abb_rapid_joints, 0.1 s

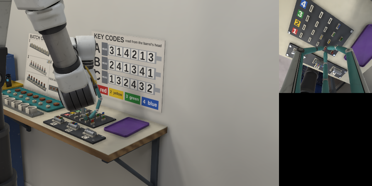R joints 21 2 -49 96 18 -108 147, 455 36 33, 0 -1 -100, -8 -100 1, 15, tips 0 -14 199, 12 7 199, -12 7 200. Torso joints 525. Camera -488 -880 524, 79 55 -28, 58 -81 3
MoveAbsJ [21.5,1.7,-49.0,95.6,17.7,-108.4,146.7], vmax, fine, tool0;
g_MoveTo 15.4;
Set_thumb [0.0,-14.0,199.4];
Set_index [12.5,7.0,199.3];
Set_middle [-12.1,7.0,199.7];
Set_torso [525.5];

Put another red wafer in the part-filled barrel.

MoveAbsJ [21.2,1.9,-48.9,95.2,17.7,-107.3,146.4], vmax, fine, tool0;
g_MoveTo 15.2;
Set_thumb [0.0,-14.3,199.3];
Set_index [12.2,6.8,199.2];
Set_middle [-12.0,7.1,199.7];
